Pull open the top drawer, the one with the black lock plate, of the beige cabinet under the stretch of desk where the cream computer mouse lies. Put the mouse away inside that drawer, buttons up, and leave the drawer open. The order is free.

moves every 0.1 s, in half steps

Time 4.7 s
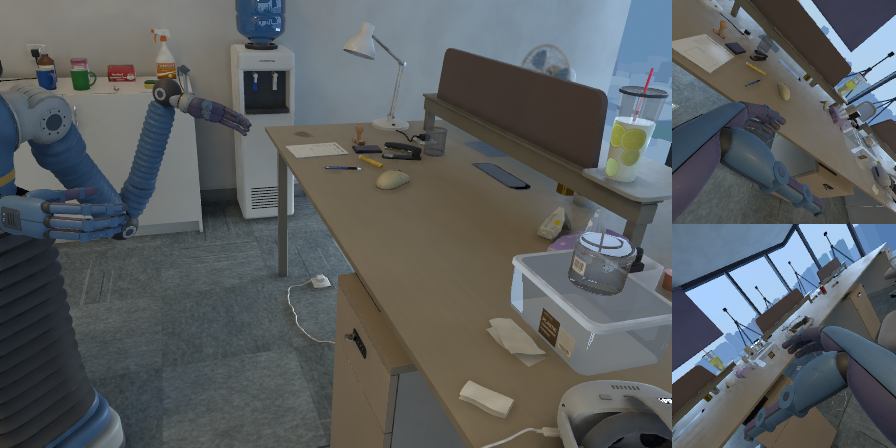C527 R404597449576511564565493425116t515473639i523611642m506611642r489611637e279663360 L420609627559518422428468438116t515527639i523389642m506389642r489389637e321704646

R498496500 L498496500
Ri499500500m500498500
R496498500i497500500m499475498r500488501
Ri495500500m499442479r499450491
Ri493500500m500432453r500427464
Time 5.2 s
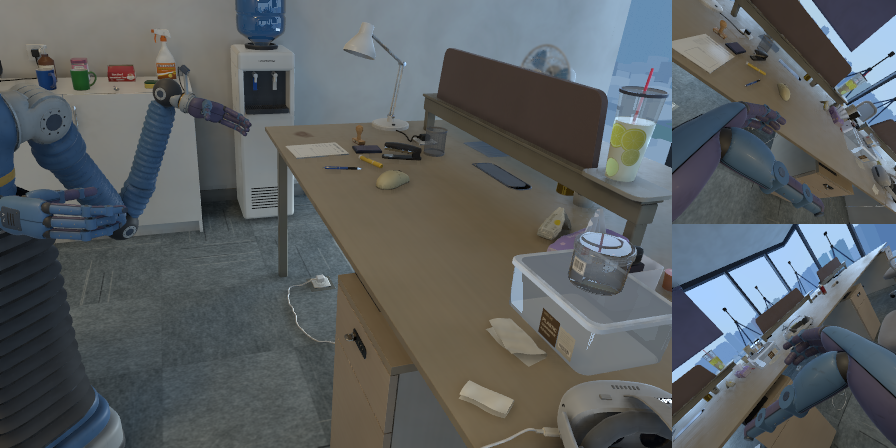C527 R404597449576511564565493425101t515473639i519611642m505568632r489578635e279662360 L420609627559518422428468438116t515527639i523389642m506389642r489389637e321704646

Rm501452449r502437437 L496496498
Rm502480461r502469444
hold
Rm500499492r501500491 L498496500
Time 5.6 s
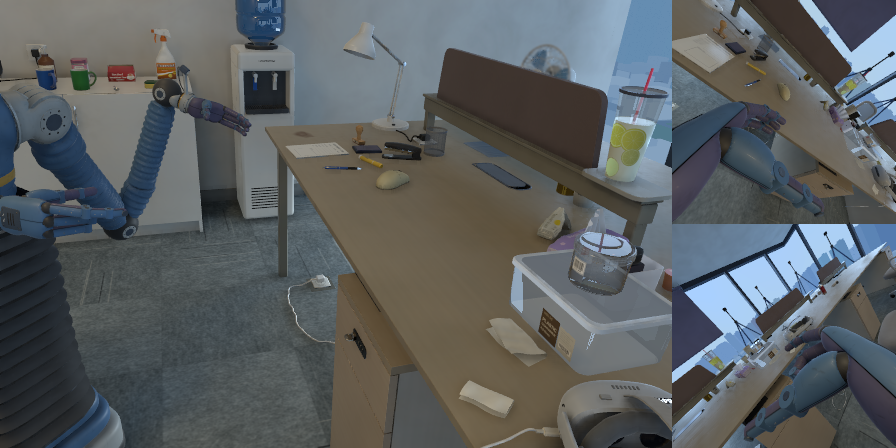C527 R404597449576511564565493425085t515473639i515611642m507534583r491531572e279663360 L420609627559518422428468438116t515527639i523389642m506389642r489389637e321704646

Rt500501500r500500497
R508506503t500504502i500496500m500500498
R521520510498500504500t500507503i500493500
R536536520495502508500t500510502i500490500
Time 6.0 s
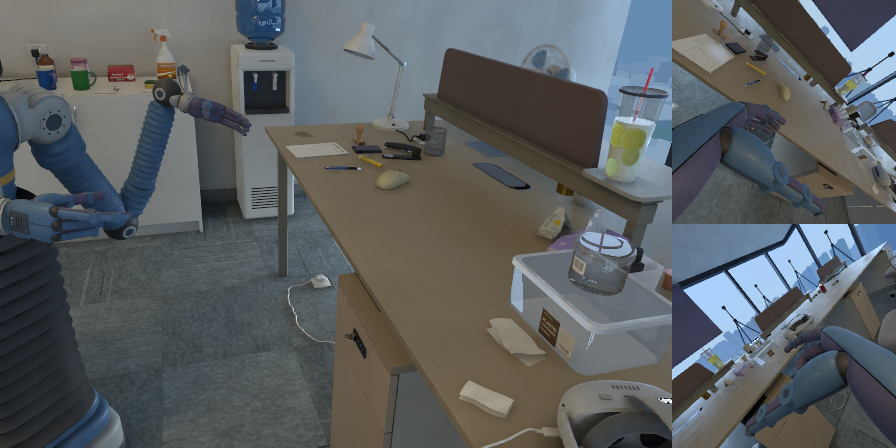C527 R407600450575513564565494425077t515478641i515605642m507534580r491531570e280664361 L420609627559518422428468438116t515527639i523389642m506389642r489389637e321704646

R549546526493502509500t500510501i500490500e545518527
R559556533493502509500t500508503i500489500e551520532
R563562535493504511500t500510500i500489500e555520534
R564566537492504513500t500510500i500489500
